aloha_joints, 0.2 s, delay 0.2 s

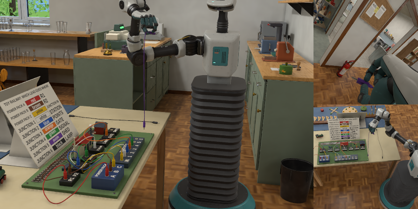R joints 70 57 103 104 -100 -7, 458 -327 1271, 24 32 -92, 57 71 40, 1, tips 19 35 107, 20 56 108, 7 45 63, -10 43 56, -22 41 51. Torso joints 294. Base. Camera 2226 36 1416, -95 -18 -26, -19 98 2
[1.217, 0.990, 1.789, 1.811, -1.748, -0.117, 0.01, 0.019, 0.035, 0.107, 0.020, 0.056, 0.108, 0.007, 0.045, 0.063, -0.010, 0.043, 0.056, -0.022, 0.041, 0.051, 0.294, 0.000, 0.000, 0.000]

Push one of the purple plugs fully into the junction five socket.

[1.217, 0.990, 1.789, 1.811, -1.748, -0.117, 0.00, 0.020, 0.042, 0.104, 0.021, 0.048, 0.103, 0.007, 0.045, 0.063, -0.010, 0.043, 0.056, -0.021, 0.041, 0.052, 0.294, 0.000, 0.000, 0.000]
